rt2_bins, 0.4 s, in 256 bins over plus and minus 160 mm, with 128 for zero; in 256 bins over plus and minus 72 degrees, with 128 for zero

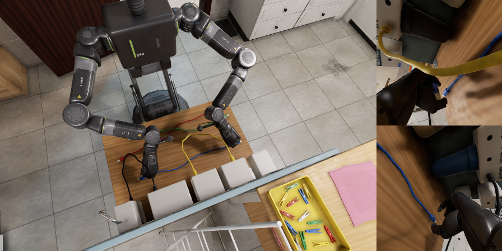R 564 -194 52, 3 -52 -86, 100 1 3, 21, tips 15 22 124, 15 72 125, 6 43 74, -10 40 66, -21 39 60. L 562 279 51, 2 52 -86, -100 0 -3, 20, tips 15 -22 124, 15 -72 125, 6 -44 74, -10 -40 66, -22 -39 59. Base. Camera 777 -79 1048, -35 15 -93, 35 94 2

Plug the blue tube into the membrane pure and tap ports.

0 132 127 121 128 128 128 207 128 130 128 128 127 128 128 128 128 128 128 128 128 128 128 133 128 121 128 128 128 209 128 126 128 129 131 128 128 128 128 128 128 128 128 128 128 128 128 128
